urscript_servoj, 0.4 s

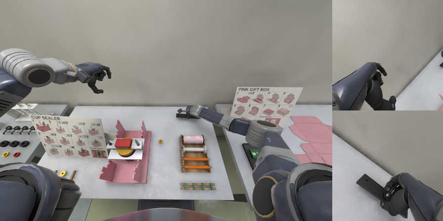R joints 32 59 -104 59 31 -38 63, 617 -174 794, 1 0 -100, 100 -3 1, 28, tips 17 25 124, 22 67 126, 4 67 126, -12 67 122, -27 62 109. L joints 79 94 -72 112 81 -56 24, 502 268 1197, 26 -7 -96, -93 25 -26, 41, tips 15 -9 117, 15 -85 118, 6 -43 74, -10 -40 66, -21 -39 59. Torso joints 659. Base. Head 0 52. Camera 109 1 1513, 61 0 -79, 0 -100 0
servoj([0.5502, 1.0312, -1.8189, 1.0271, 0.5411, -0.6719, 1.0972]) # right
rq_move(182) # right
set_thumb([0.017, 0.025, 0.124]) # right
set_index([0.022, 0.067, 0.126]) # right
set_middle([0.004, 0.067, 0.126]) # right
set_ring([-0.012, 0.067, 0.122]) # right
set_little([-0.027, 0.062, 0.109]) # right
servoj([1.3811, 1.6399, -1.2540, 1.9628, 1.4184, -0.9790, 0.4167]) # left
rq_move(147) # left
set_thumb([0.015, -0.009, 0.117]) # left
set_index([0.015, -0.085, 0.118]) # left
set_middle([0.006, -0.043, 0.074]) # left
set_ring([-0.010, -0.040, 0.066]) # left
set_little([-0.021, -0.039, 0.059]) # left
set_torso([0.659])
set_base([0.000, 0.000, 0.0000])
set_head([0.0002, 0.9079])

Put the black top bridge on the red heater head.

servoj([0.5544, 1.0847, -1.8163, 1.2771, 0.4944, -0.8828, 1.2213]) # right
rq_move(221) # right
set_thumb([0.017, 0.064, 0.107]) # right
set_index([0.020, 0.044, 0.117]) # right
set_middle([0.005, 0.055, 0.121]) # right
set_ring([-0.012, 0.061, 0.120]) # right
servoj([1.3822, 1.6391, -1.2544, 1.9639, 1.4179, -0.9785, 0.4165]) # left
rq_move(146) # left
set_thumb([0.015, -0.008, 0.117]) # left
set_index([0.015, -0.086, 0.118]) # left
set_base([0.000, 0.000, -0.0002])
set_head([-0.0027, 0.9062])
